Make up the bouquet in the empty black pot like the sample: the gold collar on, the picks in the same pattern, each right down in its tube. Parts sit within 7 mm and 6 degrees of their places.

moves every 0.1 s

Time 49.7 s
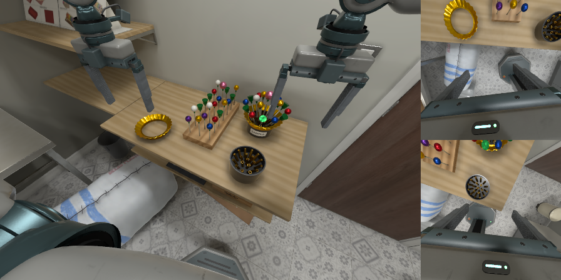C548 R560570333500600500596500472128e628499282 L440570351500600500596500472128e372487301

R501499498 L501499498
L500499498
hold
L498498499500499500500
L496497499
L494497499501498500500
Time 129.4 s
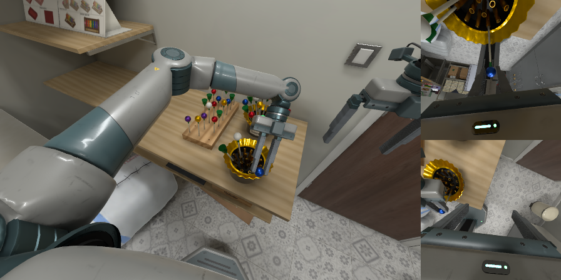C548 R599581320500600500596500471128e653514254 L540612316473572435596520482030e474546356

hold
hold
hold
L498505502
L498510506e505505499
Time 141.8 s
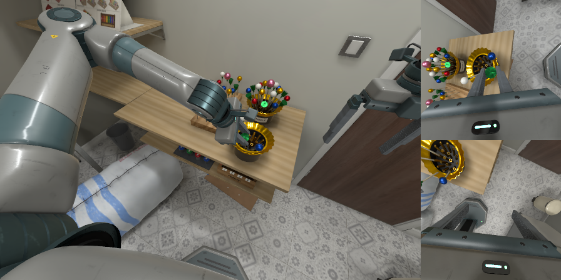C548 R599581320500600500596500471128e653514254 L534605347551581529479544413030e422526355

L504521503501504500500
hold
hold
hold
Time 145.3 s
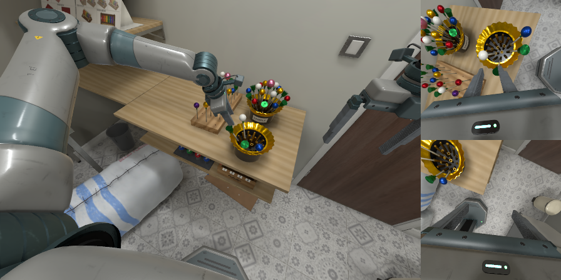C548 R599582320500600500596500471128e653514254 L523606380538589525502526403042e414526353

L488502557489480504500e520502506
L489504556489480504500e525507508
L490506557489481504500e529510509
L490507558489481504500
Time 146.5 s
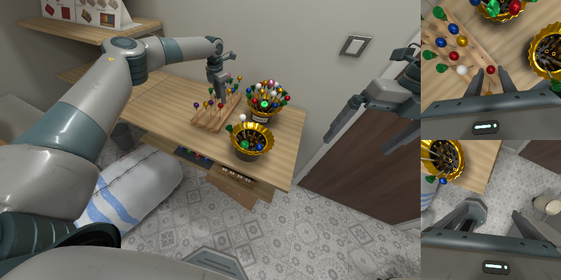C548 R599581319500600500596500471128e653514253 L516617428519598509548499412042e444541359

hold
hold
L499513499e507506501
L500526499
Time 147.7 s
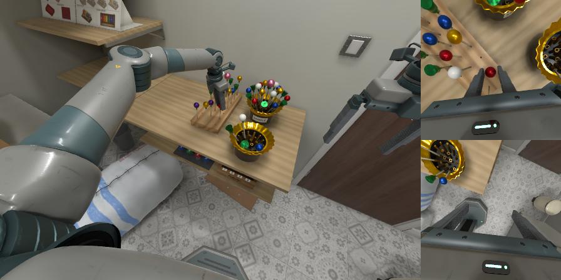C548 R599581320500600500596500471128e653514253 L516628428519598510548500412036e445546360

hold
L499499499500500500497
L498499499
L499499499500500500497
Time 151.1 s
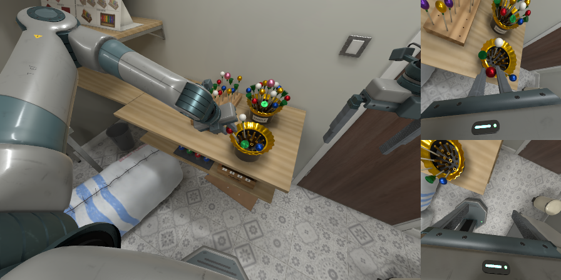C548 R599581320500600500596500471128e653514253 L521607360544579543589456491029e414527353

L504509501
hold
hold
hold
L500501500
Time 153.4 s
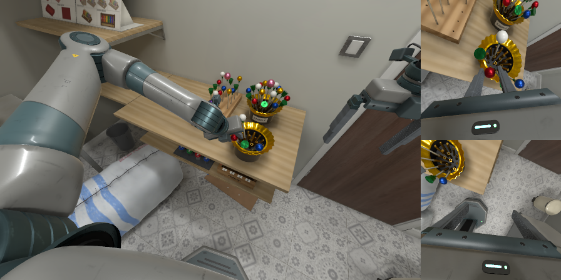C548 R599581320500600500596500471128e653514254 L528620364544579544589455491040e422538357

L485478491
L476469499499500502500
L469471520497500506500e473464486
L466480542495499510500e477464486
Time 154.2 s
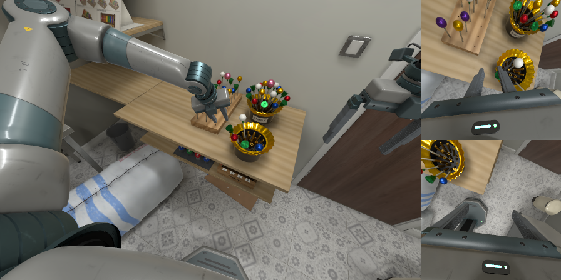C548 R600581320500600500596500471128e653514254 L512610384528589536596471495040e413521351

L471497562491500517500
L470499562492500516500
L471500562492500515500
L473502560493500513500
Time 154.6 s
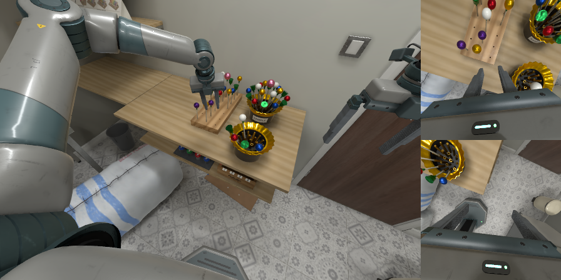C548 R599581320500600500596500471128e653514254 L502610406511596526599489497043e420521353

L476504556495500511500e535516511
L481505543497500508500e531513509
L488503526499500505500e520509505
hold
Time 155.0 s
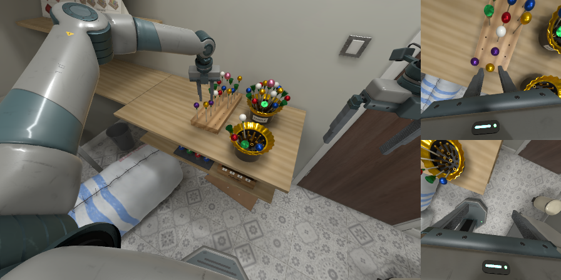C548 R599581320500600500596500471128e653514253 L496611420502598520600498497043e429525356

hold
hold
hold
hold
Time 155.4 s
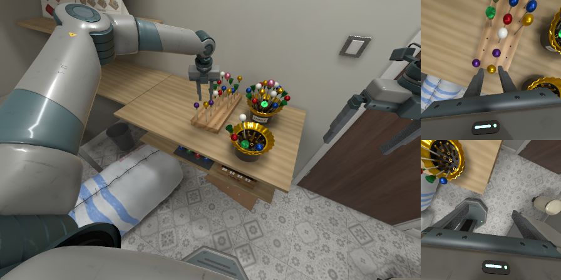C548 R599581320500600500596500471128e654514253 L495611422501598521600500497043e429525356

hold
L500499499
L500499499
hold
hold
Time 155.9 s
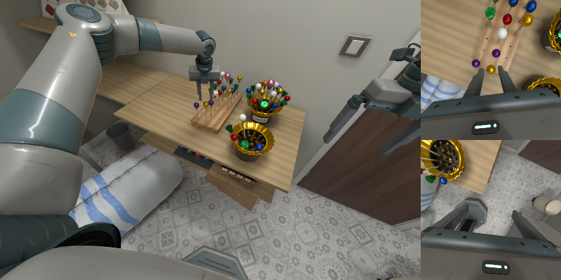C548 R599581320500600500596500471128e653514253 L495611422501598521600500497043e430525356

L499513500
L499525500
L499532499
L499527499
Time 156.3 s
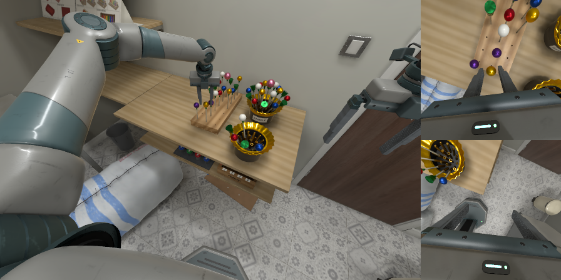C548 R599581320500600500596500471128e653514253 L495619423501598521600500497043e430529357

L500516499
hold
L500501498
L499499498500500500497
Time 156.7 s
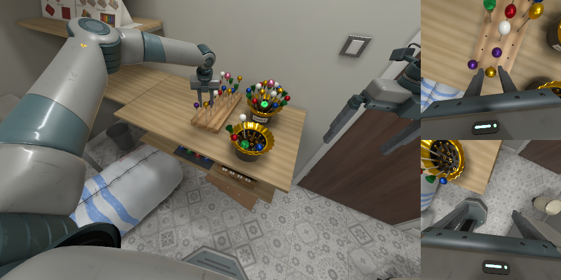C548 R599581320500600500596500471128e653514253 L496622422501598521600500497041e430531357

hold
L499499499500500500497
hold
L499499499500500500497
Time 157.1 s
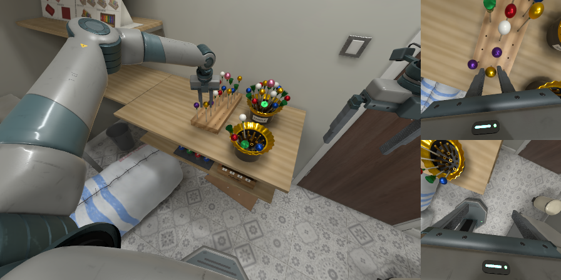C548 R599581320500600500596500471128e653514253 L495622422501598521600500497034e430531357

hold
L499499499500500500497
hold
L499499499500500500497
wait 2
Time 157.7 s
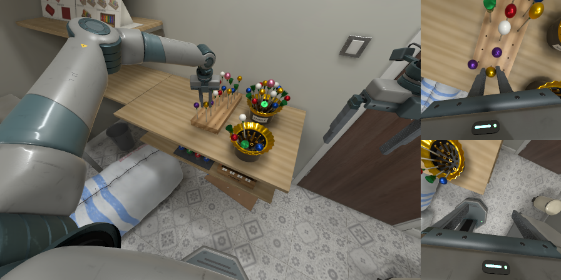C548 R599581320500600500596500471128e653514253 L495622422500598521600500497029e430531358

hold
hold
hold
L499499498
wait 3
L499483499e502491498
L499467498e501482496
L501447496501500499500e498473494
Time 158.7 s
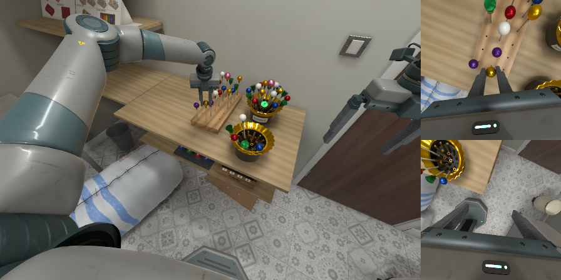C548 R599581320500600500596500471128e653514253 L495618422501598521600500497029e430529357

L503440490e497470492
L511440478501500497500e495469491
L519447465501500497500e495469489
L528457453502500495500e494471489
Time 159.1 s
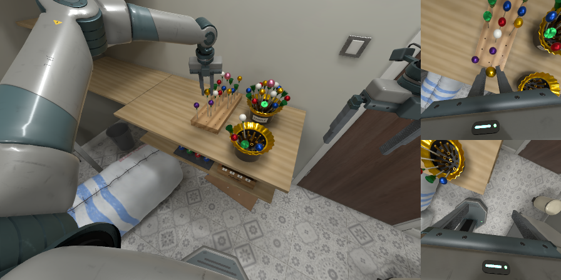C548 R599581320500600500596500471128e653514253 L498599417503598522600498497029e427517354

L533466447502500494500e495473489
L536474443503500493500
L537481440502500493500
L539487439503500493500
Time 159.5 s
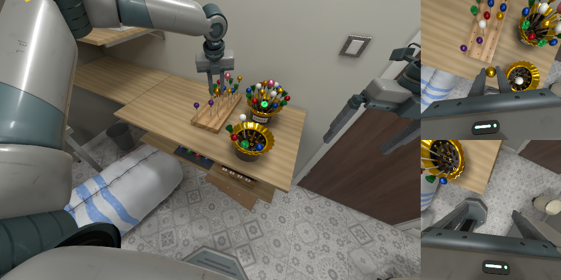C548 R599581320500600500596500471128e653514254 L510589399510596526600491497029e426508350

L540493439502500493500
L541499440502500493500e518487497
L541505442502500493500e524489498
L540514447502501494500e530494501
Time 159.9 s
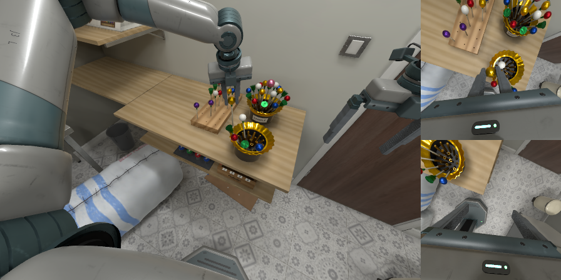C548 R599581320500600500596500471128e653514254 L524588379517594529599483497029e430503348

L536523456502501495500e532502504
L527529471
L517529485
L508520495
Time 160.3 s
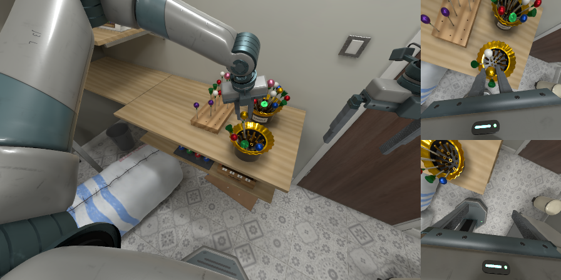C548 R599581320500600500596500471128e653514254 L534596368521593531598479496029e440504350

L502511498499500499500
hold
L498499498500500499500
hold
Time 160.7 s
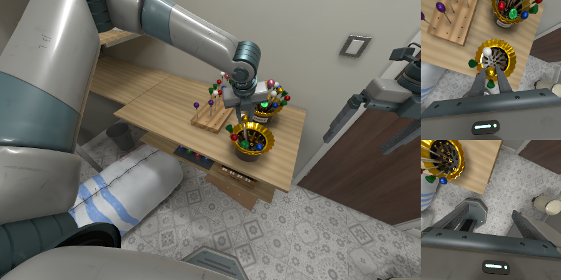C548 R599581320500600500596500471128e653514254 L535599367522593530598479496029e441506350

hold
L499499500
hold
hold
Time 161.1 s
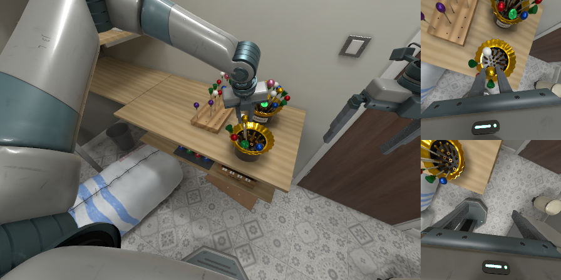C548 R599581320500600500596500471128e653514254 L535599367522593530598478496029e441506350

L498499500
hold
hold
L499500500
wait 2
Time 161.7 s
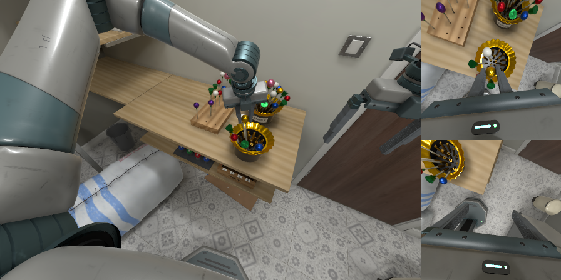C548 R599581320500600500596500471128e653514254 L535600368522593530598478496029e441506351

hold
L499501499
L499505499
L500509500
L501513501
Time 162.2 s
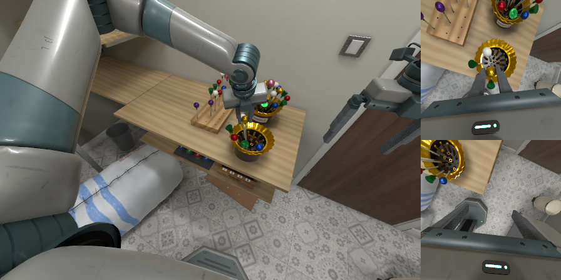C548 R599581320500600500596500471128e653514254 L535601368522593530598478496029e441507351

L503518502
L504522502
L504524502e511515506
L503521502
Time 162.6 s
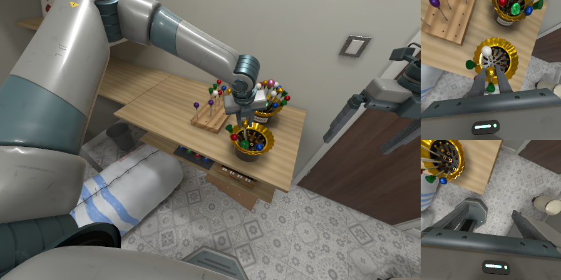C548 R599581320500600500596500471128e653514254 L537608369522593530598479496029e444512353

L502514501
hold
hold
hold
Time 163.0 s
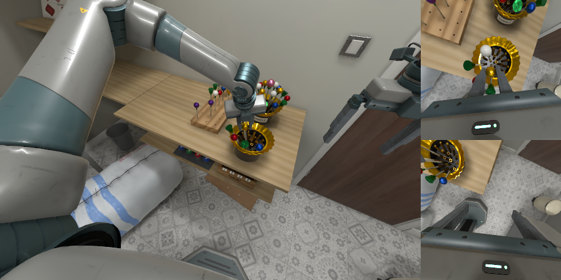C548 R599581320500600500596500471128e653514254 L538612369522593530598478496029e445513354

hold
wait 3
L499499499500500500511
hold
hold
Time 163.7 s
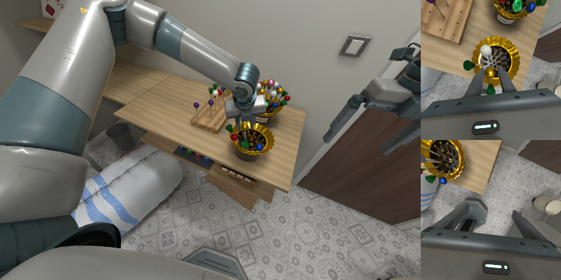C548 R599581320500600500596500471128e653514254 L538612369522593530598479496040e446513354

hold
L496490497
L491475495
L485466505501501500500
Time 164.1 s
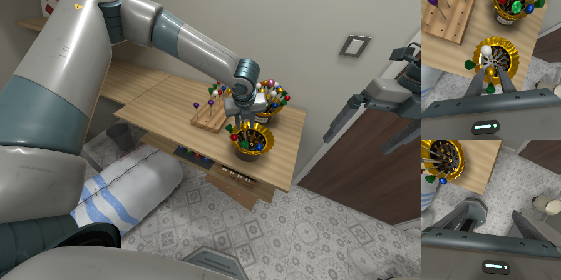C548 R599581320500600500596500471128e653514253 L536607368522593530598479496040e444512353

L480469525502502501500e477486494
L476479545503503503500e478497498
L476489559503504504500e482505501
L476495564504505504500e486512504
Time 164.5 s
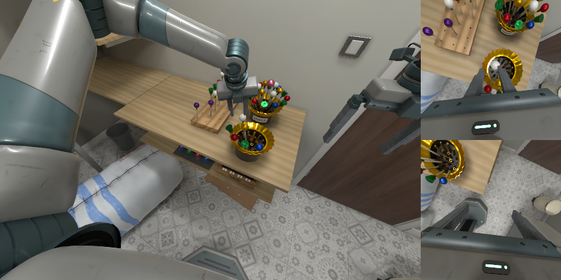C548 R599581320500600500596500471128e653514254 L530601383520593532598482492040e437509352

L477498565504505504500e490514505
L477499564505505504500e494516506
L478500563506505505500e498517506
L478501564506506505500e501517506
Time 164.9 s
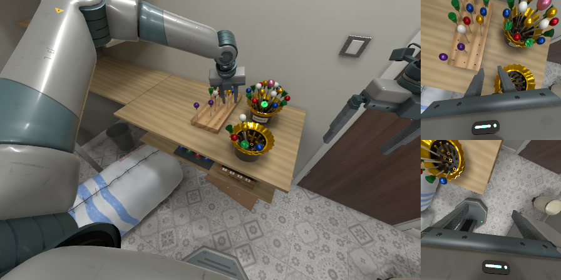C548 R599581320500600500596500471128e653514253 L523601405517592535598487485040e434513353

L478503564506506505500
L478505564506506505500
L479506564506506505500
L479508563506505504500
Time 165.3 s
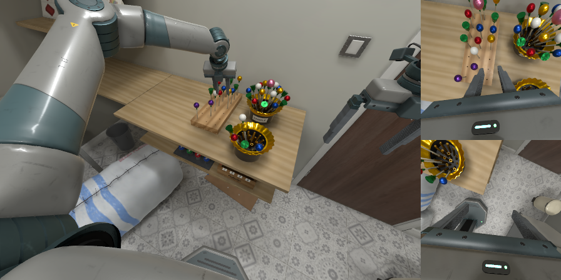C548 R599581320500600500596500471128e653514253 L516603426515591539597494477040e435520355

L480510563505505504500e518528508
L481514559505504503500
L483519553504503503500
L487519539503502502500
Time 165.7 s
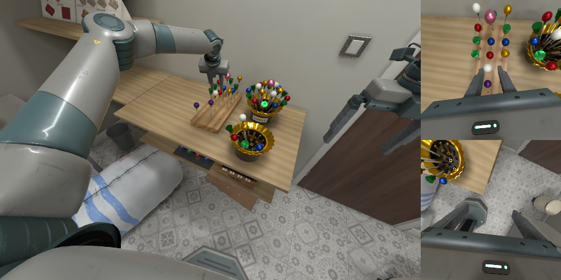C548 R599581320500600500596500471128e653514253 L510608446513590542596499472040e440529358

L493513522
L497505508
hold
hold
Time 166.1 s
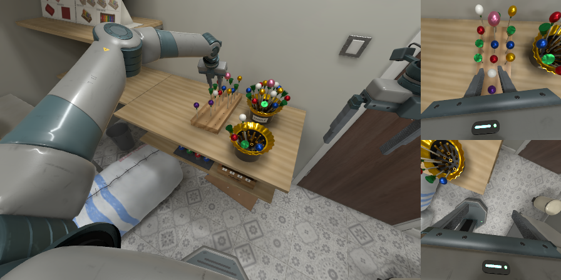C548 R599581319500600500596500471128e653514253 L509610450513589543596500472040e443534359

L499498498501500500500
L499499499
hold
L499502499
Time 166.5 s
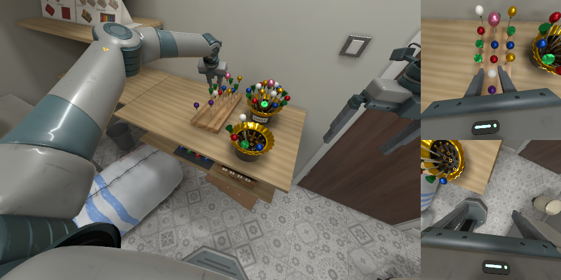C548 R599581320500600500596500471128e653514253 L509610450513589544596500472040e442534359

L500513498
L500526498
L500531498
L499528499e508516502
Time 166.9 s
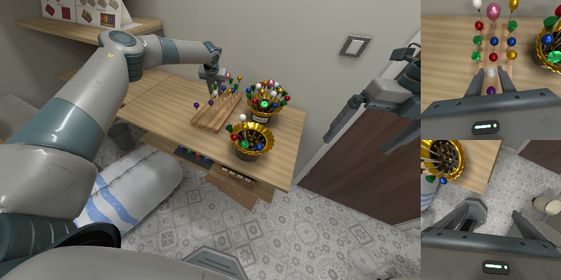C548 R599581320500600500596500471128e653514253 L509618450513589544596500472040e443538359

L499517499e507510501
hold
hold
L499499498500500500497
